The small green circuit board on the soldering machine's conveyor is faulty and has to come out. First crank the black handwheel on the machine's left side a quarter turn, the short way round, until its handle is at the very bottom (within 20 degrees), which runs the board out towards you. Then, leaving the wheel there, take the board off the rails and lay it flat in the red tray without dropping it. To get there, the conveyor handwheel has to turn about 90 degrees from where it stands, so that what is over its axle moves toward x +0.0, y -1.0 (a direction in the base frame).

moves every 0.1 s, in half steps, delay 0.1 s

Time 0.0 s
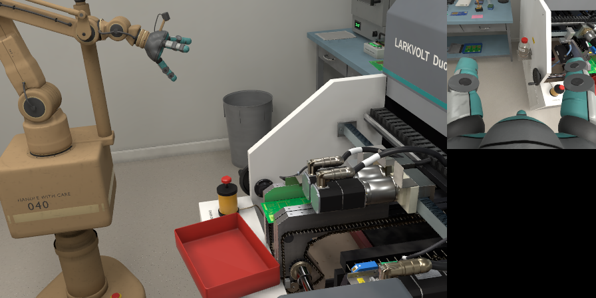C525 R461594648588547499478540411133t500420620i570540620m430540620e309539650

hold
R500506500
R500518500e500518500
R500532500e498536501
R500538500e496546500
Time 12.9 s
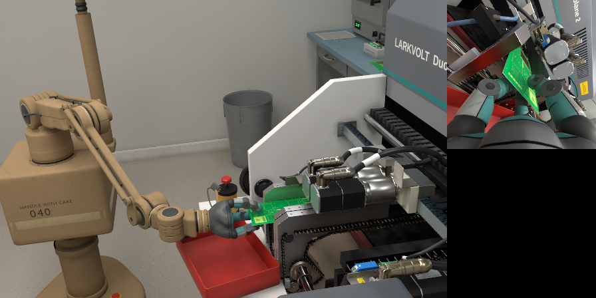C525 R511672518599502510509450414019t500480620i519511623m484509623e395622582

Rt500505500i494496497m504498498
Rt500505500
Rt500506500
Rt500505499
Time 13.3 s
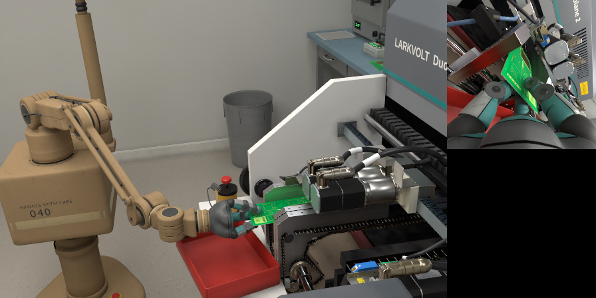C525 R511672518599502510509450414008t500486620i513507621m488507621e395622582

Rt500505498i501501501
R496498500t500501500i502501502
R475492497t500504498i495497497m504498498
R449486493t500512491i483490486m515491488
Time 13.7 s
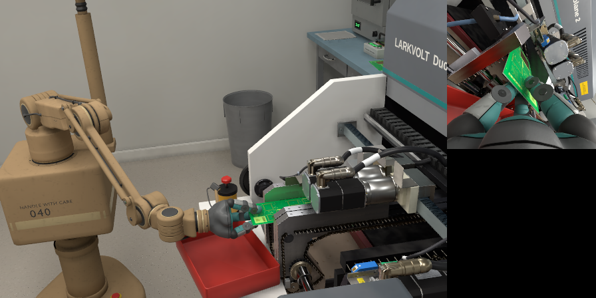C525 R511672518599502510509450414007t500490620i515509623m488507621e395622582

R425480490t500520483i474485473m524486476
R412476486t500519483i476486474m523487475
R407474489t500519482i475486471m523487473
R407474489t500520481i474485469m524486470
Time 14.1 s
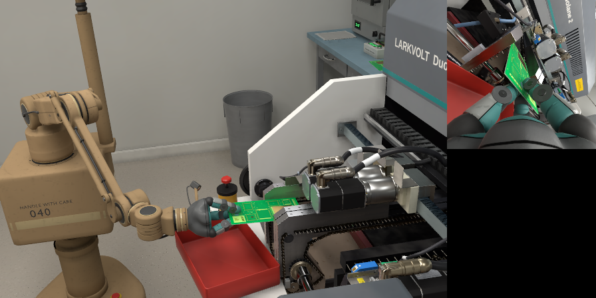C525 R495668516600502510509450414000t500493617i511506620m492505619e389612580

R417478488m524486471
R432480491t500519482
R446484494501502502500
R454484497502508504500
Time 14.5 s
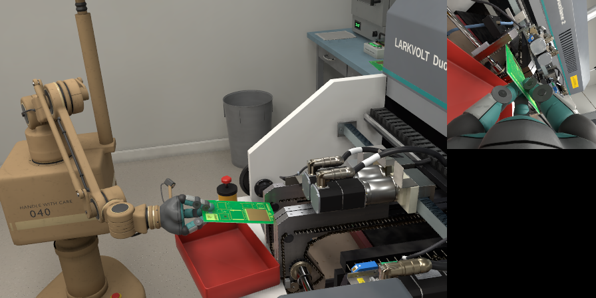C525 R480664514600502510509450414000t500493617i510506620m492505619e381602578

R474488504506516508500
R493490509507524512500
R503494514509530516500
R504492516509534518500
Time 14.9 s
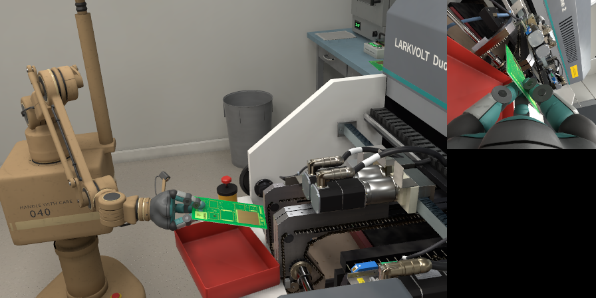C525 R475662515600509497501454411000t500493617i510506620m492505619e378593581

R504492516509534518500
R507492517508534519500
R506494515508534519500
R506494515509536516500
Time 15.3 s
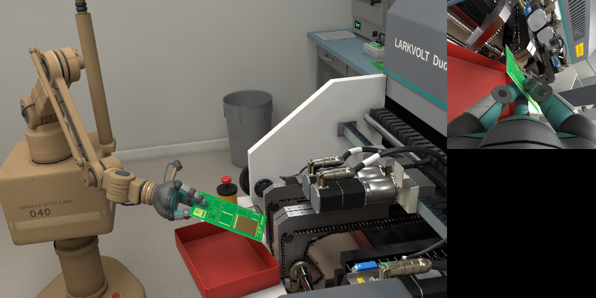C525 R476661518594522475486458410000t500493617i510506620m492505619e379582589

R508494514509536516500
R510494513509536518500
R512494513509534518500
R513496510509534516500
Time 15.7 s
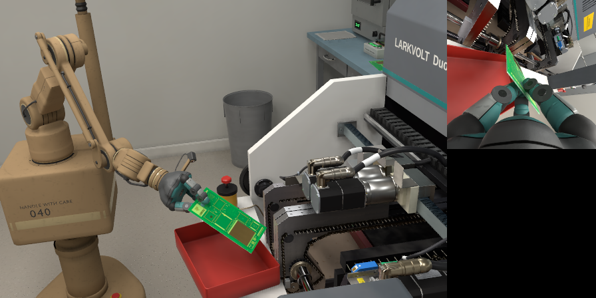C525 R478660520582535454468461413000t500493617i510506620m492505619e381574599

R516498508509536516500
R519498505509536516500
R521500504509536516500
R520502501508538514500
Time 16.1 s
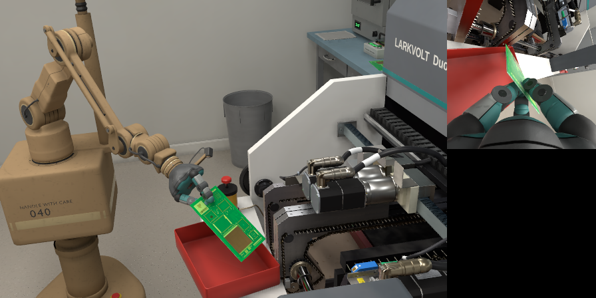C525 R481659521564547439452462421000t500493617i510506620m492505619e384571606

R521504498508538514500
R522506495508538514500
R521510494508536514500
R520510492505532513500
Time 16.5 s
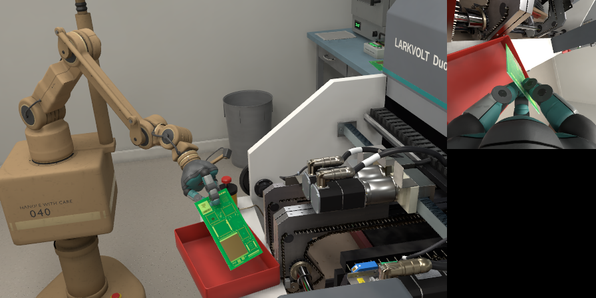C525 R485661521542556428437461433000t500493617i510506620m492505619e390573610

R515508494505526511500
R509506496503518507500
R504504498502510504500
hold
